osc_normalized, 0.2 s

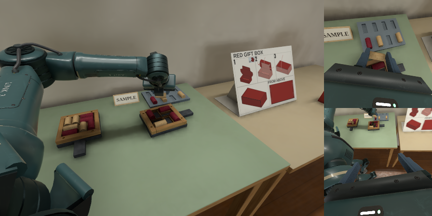R 249 -283 1215, 35 70 -62, 92 -37 10, 110. L 563 372 952, 59 36 -72, 52 -86 0, 45. Base. Head 34 34. Camera 102 50 1247, 68 47 -56, 57 -82 0

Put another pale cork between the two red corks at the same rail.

[0.000, 0.000, 0.000, 0.000, 0.000, 0.000, -1.00, -0.066, -0.109, -0.025, 0.006, -0.003, 0.215, 0.29, 0.000, 0.000, 0.000, 0.000, 0.000]
